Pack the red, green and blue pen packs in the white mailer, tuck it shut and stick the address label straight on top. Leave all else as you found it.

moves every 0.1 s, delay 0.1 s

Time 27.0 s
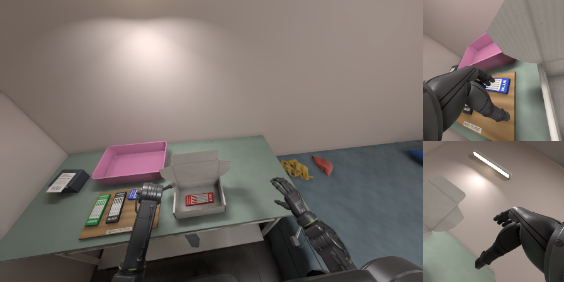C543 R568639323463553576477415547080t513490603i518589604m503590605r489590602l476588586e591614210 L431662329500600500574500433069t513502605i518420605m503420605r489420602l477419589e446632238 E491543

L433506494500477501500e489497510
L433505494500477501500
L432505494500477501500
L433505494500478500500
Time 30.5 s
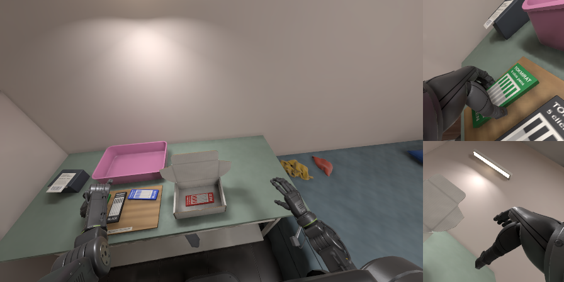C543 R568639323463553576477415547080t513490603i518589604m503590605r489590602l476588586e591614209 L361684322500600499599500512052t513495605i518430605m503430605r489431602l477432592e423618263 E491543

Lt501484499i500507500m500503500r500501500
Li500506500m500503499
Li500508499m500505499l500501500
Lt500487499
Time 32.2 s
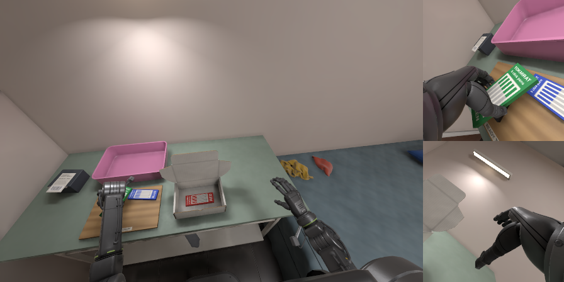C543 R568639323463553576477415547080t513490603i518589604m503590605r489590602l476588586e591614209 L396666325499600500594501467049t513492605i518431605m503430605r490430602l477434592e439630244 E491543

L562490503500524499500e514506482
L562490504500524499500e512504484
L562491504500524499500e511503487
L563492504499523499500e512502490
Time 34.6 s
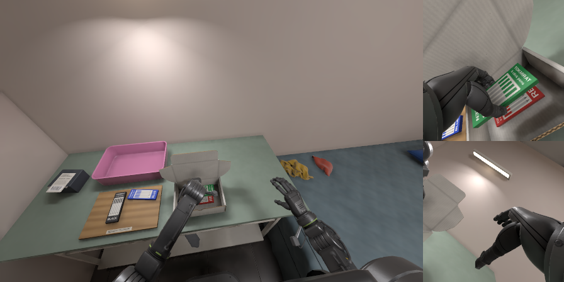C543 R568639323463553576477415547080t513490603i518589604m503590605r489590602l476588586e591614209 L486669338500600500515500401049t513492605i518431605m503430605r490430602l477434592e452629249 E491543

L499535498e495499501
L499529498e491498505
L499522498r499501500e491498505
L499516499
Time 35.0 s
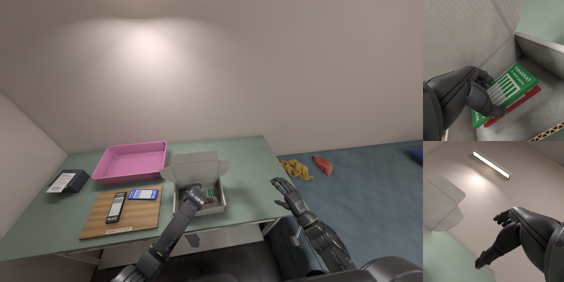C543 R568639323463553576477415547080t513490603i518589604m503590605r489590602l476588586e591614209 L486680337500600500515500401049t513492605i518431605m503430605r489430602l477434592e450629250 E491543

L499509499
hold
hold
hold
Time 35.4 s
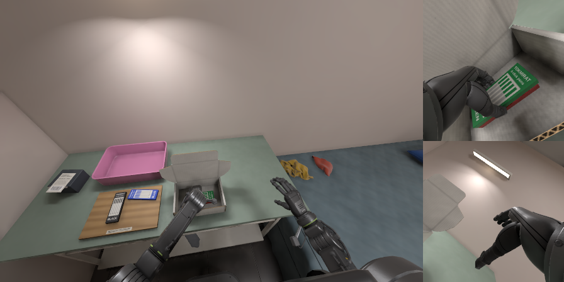C543 R568639323463553576477415547080t513490603i518589604m503590605r489590602l476588586e591614209 L486683337500600500515500401049t513492605i518431605m503430605r489430602l477434592e450629250 E491543

L499499499t500490499i500505500m501503500
L499498499t500497500i500502500m500501500r500501500
Lt500501500i500499500m500499500r500499500l500499500
L499495499t500501500i500499500m500499500r500498500l500498500
L500484497t500501500i500498500m500498500r500497500l500497500
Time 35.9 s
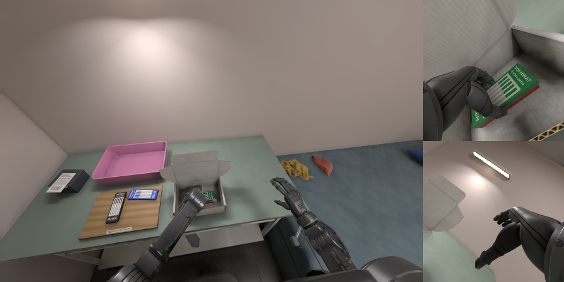C543 R568639323463553576477415547080t513490603i518589604m503590605r489590602l476588586e591614209 L486682337500600500515500401052t513494605i518429605m503429605r489429602l477433592e450629250 E491543

L500469495t500502500i500497500m500497500r500497500l500497500
L499452492t500505500i500494500m500494500r500494500l500494500
L494444490t500506500i500492500m500492500r500492500l500491498
L478451487500502500500r501494500l500492498
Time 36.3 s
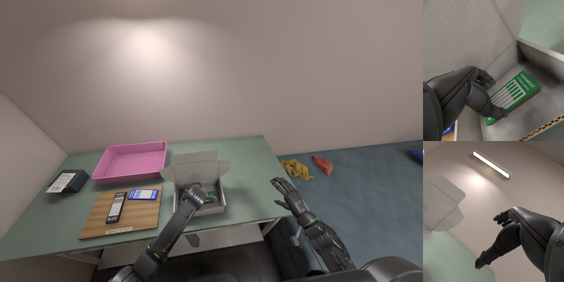C543 R568639323463553576477415547080t513490603i518589604m503590605r489590602l476588586e591614209 L486668335500600500515500401063t513499605i518423605m503423605r489423602l477426592e448630248 E491543

L458466484500503500500l500494498e464501486
L442484483500504500500l500497499e451499480
L434494484500504500500l500498499
L431501488499505500500
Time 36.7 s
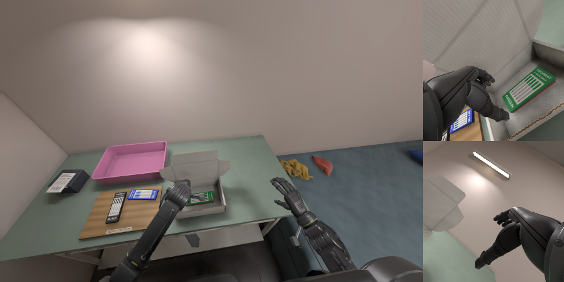C543 R568639323463553576477415547080t513490603i518589604m503590605r489590602l476588586e591614209 L469660330500600501511501401068t513501605i518420605m503420605r490420602l477420590e434629242 E491543

L431504494499505500500
L431506502500504500500
L432508509500503500500
L434509515500503500500
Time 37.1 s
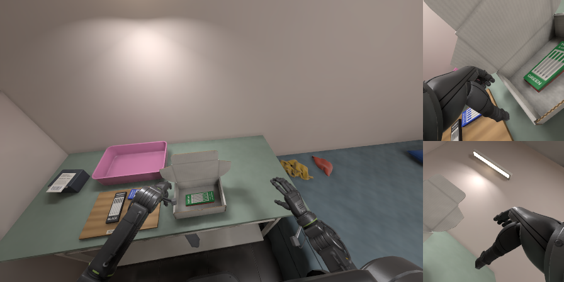C543 R568639323463553576477415547080t513490603i518589604m503590605r489590602l476588586e591614210 L445662330500600500505500400068t513501605i518420605m503420605r490420602l477419589e418625237 E491543

L435510520500503500500
L435510522500504501500
L436511522500503501500
L443515520501503500500
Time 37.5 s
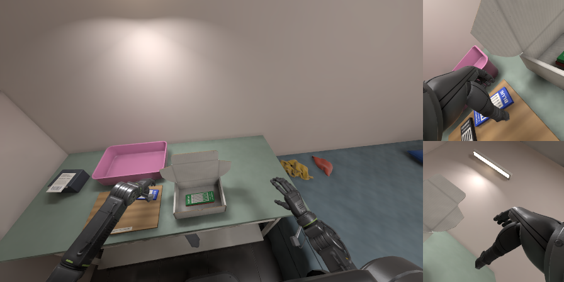C543 R568639323463553576477415547080t513490603i518589604m503590605r489590602l476588586e591614209 L423666337500600499500499400068t513501605i518420605m503420605r490420602l477419589e408618241 E491543

L452520516501502500500
L470526510
L486527504
L498520500
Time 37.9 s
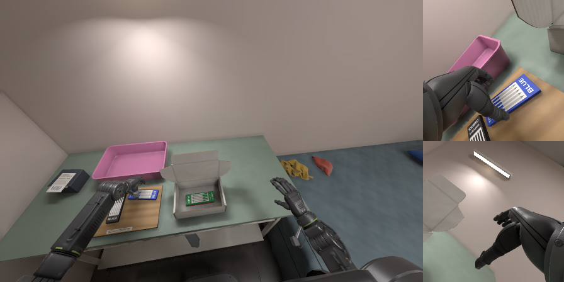C543 R568639323463553576477415547080t513490603i518589604m503590605r489590602l476588586e592614209 L410674342500600500499500400068t513501605i518420605m503420605r490420602l477419589e406616246 E491543

hold
hold
L500500499
hold
L500500499t500498500i500503500m500503500r500503500l500504502
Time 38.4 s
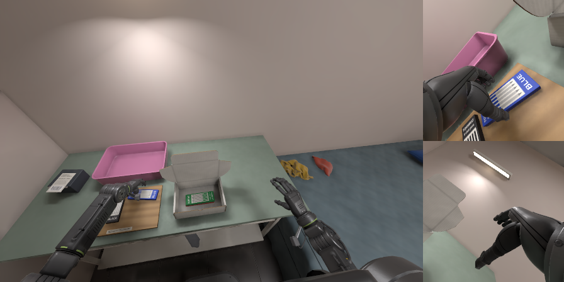C543 R568639323463553576477415547080t513490603i518589604m503590605r489590602l476588586e591614210 L410677342500600500499500400068t513501605i518420605m503420605r490420602l477419589e407616246 E491543

L501504499t500496500i500505500m500505500r500504500
L502508499t500496500r500504500
L502512499t500497500m500501500
L502514499t500492500i500505500m500502500
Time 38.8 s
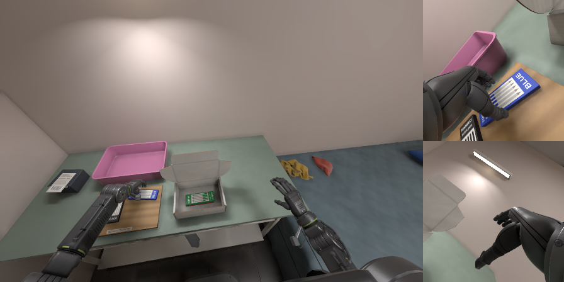C543 R568639323463553576477415547080t513490603i518589604m503590605r489590602l476588586e591614209 L410679342500600500499500400059t513497605i518425605m504425605r490424602l476423591e408617247 E491543

L501513499t500499500i499500500m500501500
L501511499t500501500i500499500
L500506499m500499500
L500503499
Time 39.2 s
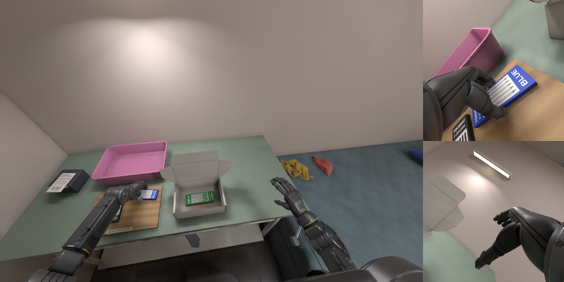C543 R568639323463553576477415547080t513490603i518589604m503590605r489590602l476588586e591614209 L411684342500600500499500400057t513496605i518425605m504425605r490424602l477423591e410618248 E491543

hold
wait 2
Lt500497500i500505500m500505500r500505500l500505501
hold
Lt500497500i500505500m500505500r500505500l500505500
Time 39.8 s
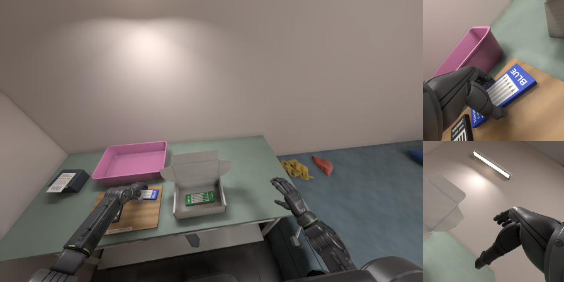C543 R568639323463553576477415547080t513490603i518589604m503590605r489590602l476588586e591614209 L410684342500600500499500400055t513495605i518428605m504427605r490427602l477426592e410618248 E491543

Lt500497500i500505500m500505500r500505500l500504500
Lt500501500i499500500m500505500r500505500l500504500
Lt500498500i500501500m500500499r500505500l500504500
Lt500491500i500503500r499500500
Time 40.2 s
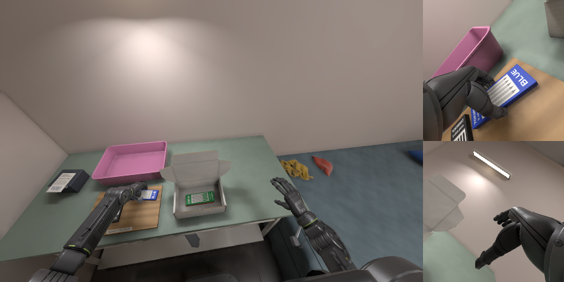C543 R568639323463553576477415547080t513490603i518589604m503590605r489590602l476588586e591614209 L411684342500600500499500400052t513496605i517431605m504432605r490432602l477432592e410618248 E491543

Lt500485499i500506500m500501500r499500500
Li500507500m500503500r500502500
Lt500487499i500509499m500505500l500501500
Lt500487499m500506499
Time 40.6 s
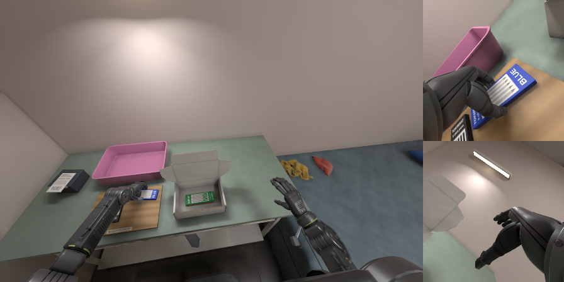C543 R568639323463553576477415547080t513490603i518589604m503590605r489590602l476588586e591614209 L410684342500600500499500400049t513493605i518431605m503431605r489431602l477434592e410618248 E491543

Lm500505499l500501500
L500492499r501503500
L500480499
L505467497
L515459493500499500500
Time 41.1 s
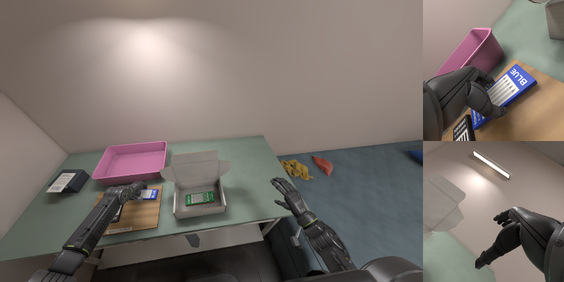C543 R568639323463553576477415547080t513490603i518589604m503590605r489590602l476588586e591614209 L410680342500600500499500400049t513493605i518432605m503432605r490432602l477435592e408617246 E491543

L528458487500498500500
L541463481500497500500
L552471479500497500500
L558477480499496499500
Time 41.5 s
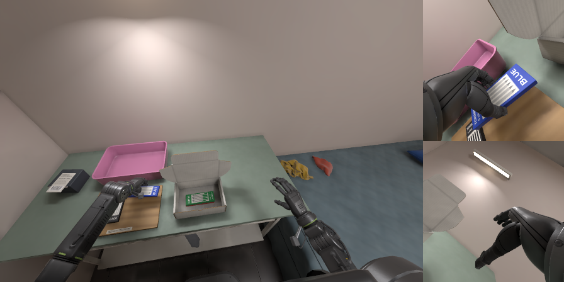C543 R568639323463553576477415547080t513490603i518589604m503590605r489590602l476588586e591614209 L421666338499600501501501400049t513493605i518432605m503432605r490432602l477435592e408619240 E491543

L561483484499496499500
L564490489500496499500
L566495494500496500500
L566499498500496500500
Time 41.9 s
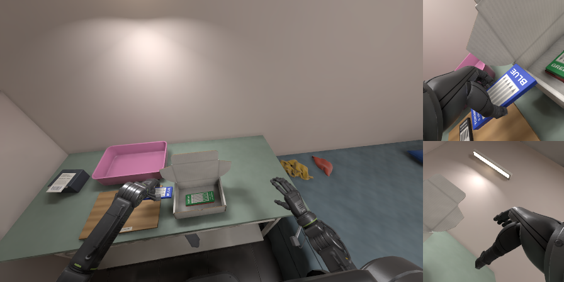C543 R568639323463553576477415547080t513490603i518589604m503590605r489590602l476588586e591614210 L442661333500600500506500400049t513493605i518432605m503432605r490432602l477435592e419625239 E491543

L566501501500496500500e543513515
L565502502500496500500
L564502505500497500500
L564503507500497499500
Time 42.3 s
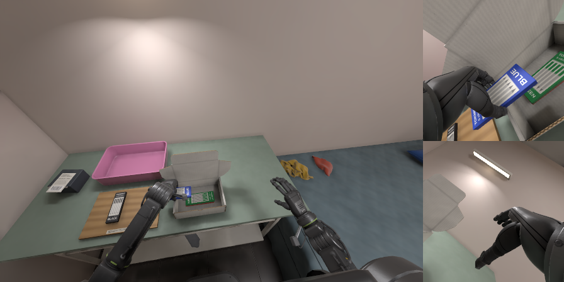C543 R568639323463553576477415547080t513490603i518589604m503590605r489590602l476588586e591614209 L465662333499600500511500401049t513493605i518432605m503432605r490432602l477435592e434629245 E491543

L558503509
L547503508500498500500
L532501506
hold
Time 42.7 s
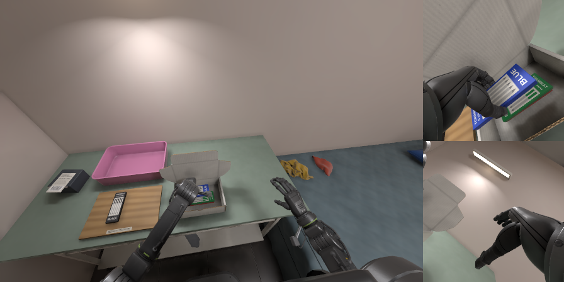C543 R568639323463553576477415547080t513490603i518589604m503590605r489590602l476588586e591614209 L484663337499600500514500401049t513493605i518432605m503432605r490432602l477435592e448629251 E491543

hold
hold
hold
hold
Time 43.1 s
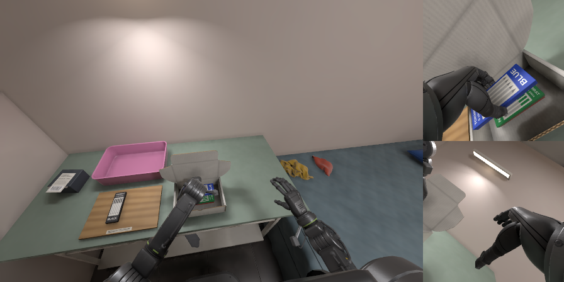C543 R568639323463553576477415547080t513490603i518589604m503590605r489590602l476588586e591614209 L487663337499600500514500401049t513493605i518432605m503432605r490432602l477435592e449629251 E491543

L500500499
L500502499
L499512500
L497524500
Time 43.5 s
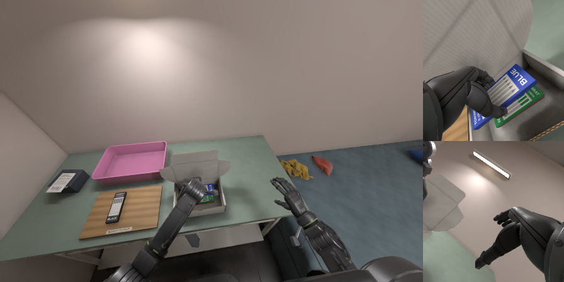C543 R568639323463553576477415547080t513490603i518589604m503590605r489590602l476588586e591614209 L487664337499600500514500401049t513493605i518432605m503432605r490432602l477435592e449629251 E491543

L497533500
L498535499
L499530499501501499500
L499522499
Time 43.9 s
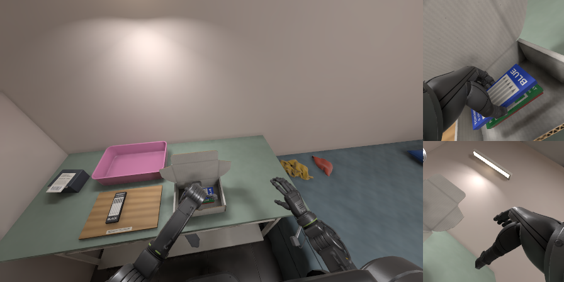C543 R568639323463553576477415547080t513490603i518589604m503590605r489590602l476588586e591614209 L487676338500600500514500401049t513493605i518432605m503432605r490432602l477435592e450629250 E491543

L499512499
L499504499500500500500
hold
hold
